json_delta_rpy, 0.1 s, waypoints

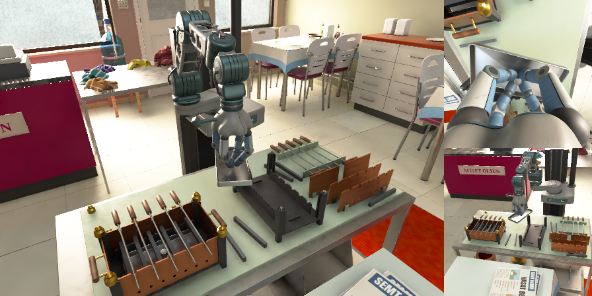R 535 -207 186, 0 -1 -100, -57 82 0, 11, tips 0 -15 156, 15 0 157, 0 14 157, -15 0 157. Base. Camera 1156 -561 623, -78 40 -49, 48 88 -3

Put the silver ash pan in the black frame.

{"arm": {"position": {"x": 30.3, "y": 53.4, "z": 0.2}, "rotation": {"roll": 0.3, "pitch": 0.0, "yaw": 10.9}, "grip": 0.00, "thumb": {"thumb_x": 0.0, "thumb_y": 15.2, "thumb_z": -8.4}, "index": {"index_x": -25.7, "index_y": 0.0, "index_z": -15.9}, "middle": {"middle_x": 0.0, "middle_y": -25.1, "middle_z": -15.5}, "ring": {"ring_x": 25.2, "ring_y": 0.0, "ring_z": -15.5}}}
